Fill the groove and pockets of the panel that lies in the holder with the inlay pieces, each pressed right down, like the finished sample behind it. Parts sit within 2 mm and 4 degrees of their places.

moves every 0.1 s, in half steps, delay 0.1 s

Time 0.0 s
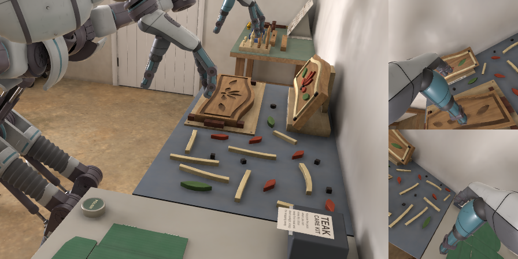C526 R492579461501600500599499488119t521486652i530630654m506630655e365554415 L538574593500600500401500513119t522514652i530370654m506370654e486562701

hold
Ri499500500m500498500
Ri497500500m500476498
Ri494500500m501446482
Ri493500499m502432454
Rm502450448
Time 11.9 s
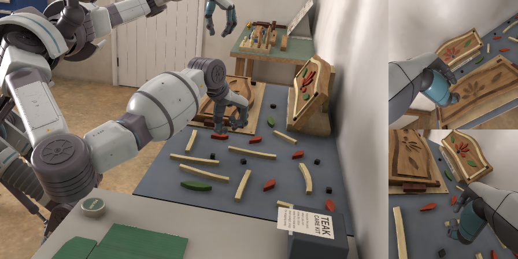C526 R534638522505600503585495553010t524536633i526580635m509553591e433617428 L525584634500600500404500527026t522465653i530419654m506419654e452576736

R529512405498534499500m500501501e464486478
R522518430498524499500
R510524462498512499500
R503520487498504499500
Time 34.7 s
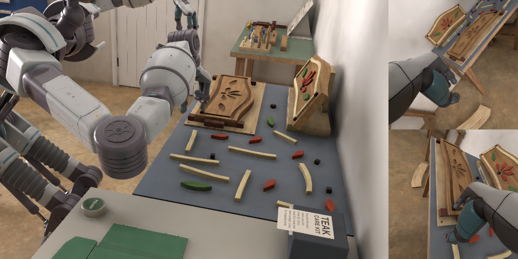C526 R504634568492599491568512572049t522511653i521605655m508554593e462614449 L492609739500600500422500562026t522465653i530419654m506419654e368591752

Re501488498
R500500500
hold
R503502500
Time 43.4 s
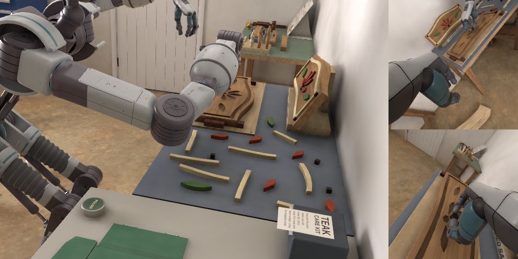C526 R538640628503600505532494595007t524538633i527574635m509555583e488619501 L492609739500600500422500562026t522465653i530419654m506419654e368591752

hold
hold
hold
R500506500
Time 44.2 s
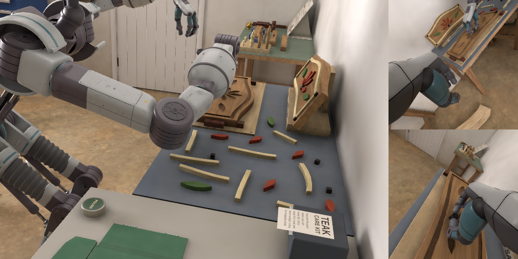C526 R536643629502600505532494595007t524538633i527574635m509555583e488622501 L492609739500600500422500562026t522465653i530419654m506419654e368591752

hold
hold
hold
R500502500502500501500
R500504500
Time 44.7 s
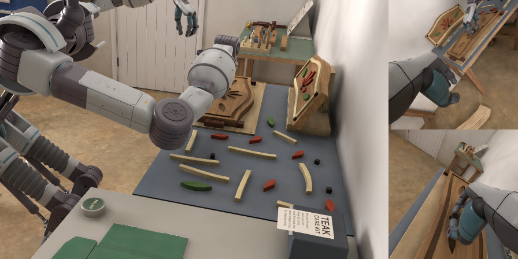C526 R536644629502600505532494595007t524538633i527574635m509555583e488622501 L492609739500600500422500562026t522465653i530419654m506419654e368591752

R500508500
R500508500
Rt500501500i500499500
Rt500499500i500501500
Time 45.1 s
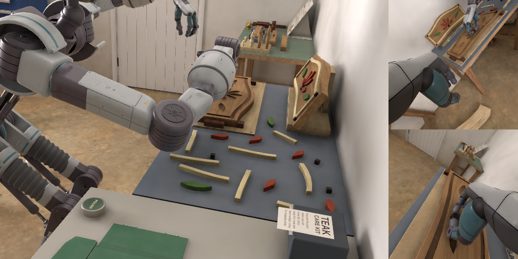C526 R536645629501600506532494595007t524538633i527575635m509555583e487623501 L492609739500600500422500562026t522465653i530419654m506419654e368591752

hold
Rt500499500i500501500
Rt500498500i500501500
Rt500496500i499503500
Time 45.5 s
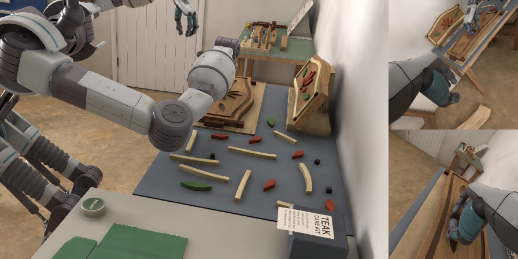C526 R536645629501600506532494595009t524536633i527576635m509555583e487623501 L492609739500600500422500562026t522465653i530419654m506419654e368591752

Ri499504500m500500501
Rt500499500i499504500m500500505
Rt501502501i500503500m500500507
R500498500m500500507
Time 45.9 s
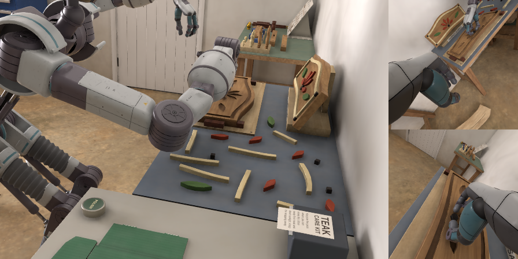C526 R536645629501600506532494595014t524533633i526580635m509555586e487623501 L492609739500600500422500562026t522465653i530419654m506419654e368591752

R500484500t500501500i500501500m500500505
R500474497
R497480482
R495498465m500500501
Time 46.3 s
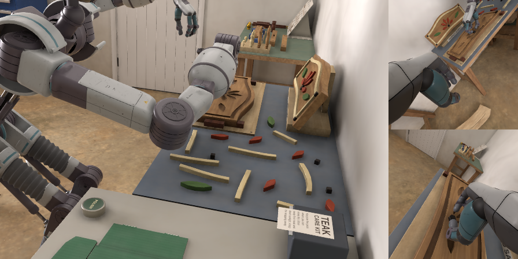C526 R536642628502600506532494595013t524535633i526581635m509555592e488622501 L492609739500600500422500562026t522465653i530419654m506419654e368591752

R497512472
R499520489e496504489
R500514500
hold
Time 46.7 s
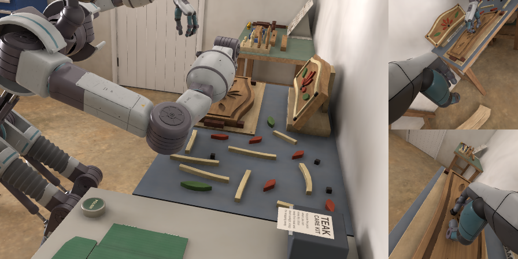C526 R535644624502600506532494595013t524535633i526581635m509554593e486623496 L492609739500600500422500562026t522465653i530419654m506419654e368591752

hold
hold
R501490496
R499478486500496500500t500501500
R495472452500484500500
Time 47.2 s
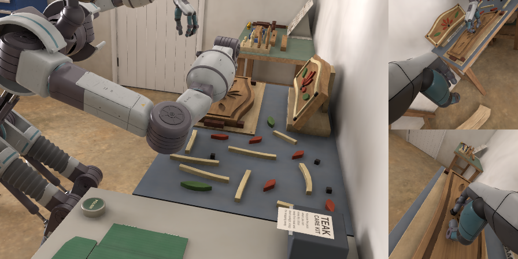C526 R535643624501600506532494595013t524535633i526581635m509554593e486622496 L492609739500600500422500562026t522465653i530419654m506419654e368591752

R491478413499472502500
R489488385499460502500
R488496373499450502500e469502431
R489498372499444502500e471500437
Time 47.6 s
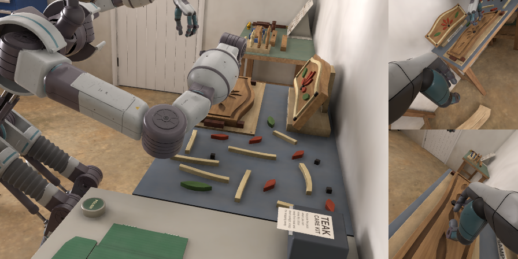C526 R534639607501600506513494599012t524535633i526581635m509554593e482622485 L492609739500600500422500562026t522465653i530419654m506419654e368591752

R488498373499440502500e477496450
R488498373499436502500e481494461
R489498372497434503500e486488470
R490500370497434503500e490484474
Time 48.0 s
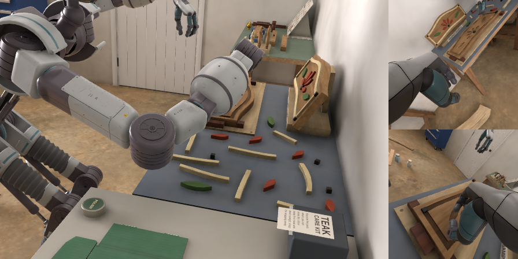C526 R531639580500600506470495595012t524535633i526581635m509554593e476622472 L492609739500600500422500562026t522465653i530419654m506419654e368591752

R489500372497434503500e492476472
R488498373496434502500e490440458
R488496373496436502500e488408449
R489496372496442502500e482392444
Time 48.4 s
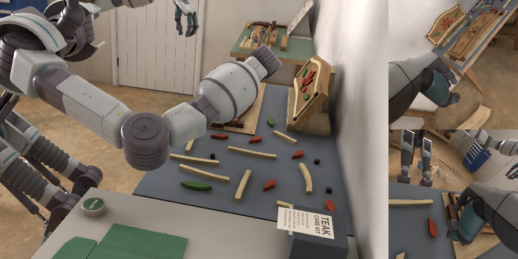C526 R528639552498600505429495570012t524535633i526581635m509554593e473616464 L492609739500600500422500562026t522465653i530419654m506419654e368591752

R489500372496446502500e476392447
R490504380497454500500e473404454
R490510396497462500500e472418462
R493520430497476500500e482442478
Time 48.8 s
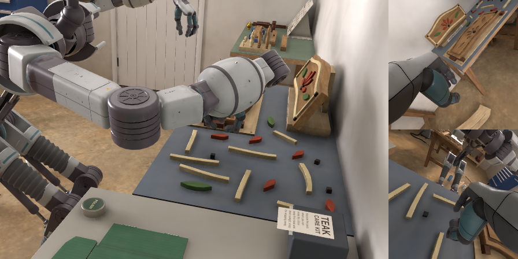C526 R526639525497600503407496537012t524535633i526581635m509554593e468594452 L492609739500600500422500562026t522465653i530419654m506419654e368590752

R498524465499488502500e492464491
R500514487e498480499
hold
R500500500497500500500
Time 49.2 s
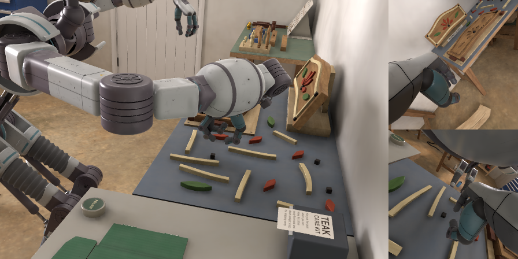C526 R525643515497600503403496525012t524535633i526581635m509554593e465586449 L492609739500600500422500562026t522465653i530419654m506419654e368591752

hold
hold
hold
R482518488500502500500e483482483
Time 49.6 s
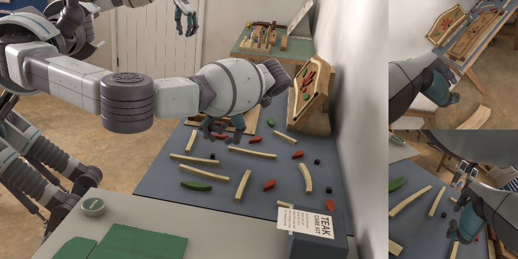C526 R525643515497600502403496526012t524535633i526581635m509554593e465586449 L492609739500600500422500562026t522465653i530419654m506419654e368591752

R468534476t500501500i500498500e470482470
R474538478500502500500i500499500e478502477
R488538490t500502499i500497499m500500497e489514488
R498532499t500501500i500499500m500499500
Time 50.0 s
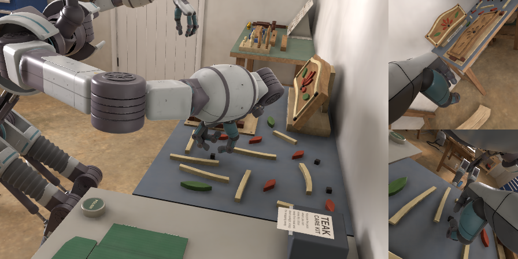C526 R520650511497600501404496527011t524536633i526580635m509554593e461584445 L492609739500600500422500562026t522465653i530419654m506419654e368590752

R502522501i500498500m500500499
R499512502i500500501m500500502
Ri500499500m500500501
Ri500501500m500500501
